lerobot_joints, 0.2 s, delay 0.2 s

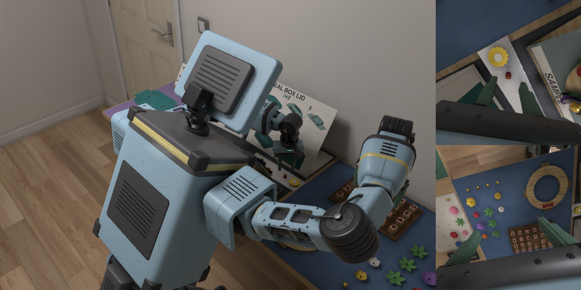R joints 33 117 16 105 122 -100 20, 378 -463 1127, 0 0 -100, 0 100 0, 110. L joints 113 3 -87 77 -97 92 -55, 517 -44 866, 0 0 -100, -78 63 0, 42. Torso joints 373. Base. Camera -448 -772 1917, 51 60 -62, 75 -66 -3
{"right_j1.pos": 33.3, "right_j2.pos": 117.3, "right_j3.pos": 15.7, "right_j4.pos": 104.6, "right_j5.pos": 121.9, "right_j6.pos": -100.2, "right_j7.pos": 20.5, "right_grip.pos": 100, "left_j1.pos": 113.3, "left_j2.pos": 3.3, "left_j3.pos": -86.6, "left_j4.pos": 77.4, "left_j5.pos": -96.9, "left_j6.pos": 91.8, "left_j7.pos": -55.3, "left_grip.pos": 38, "t1.pos": 372.7, "forward.pos": 0.0, "left.pos": 0.0, "turn_left.pos": 0.0}

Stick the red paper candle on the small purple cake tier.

{"right_j1.pos": 33.3, "right_j2.pos": 117.3, "right_j3.pos": 15.7, "right_j4.pos": 104.6, "right_j5.pos": 121.9, "right_j6.pos": -100.2, "right_j7.pos": 20.5, "right_grip.pos": 100, "left_j1.pos": 110.6, "left_j2.pos": 3.4, "left_j3.pos": -88.5, "left_j4.pos": 76.5, "left_j5.pos": -99.1, "left_j6.pos": 89.1, "left_j7.pos": -56.1, "left_grip.pos": 38, "t1.pos": 372.6, "forward.pos": 0.0, "left.pos": -0.2, "turn_left.pos": 0.0}
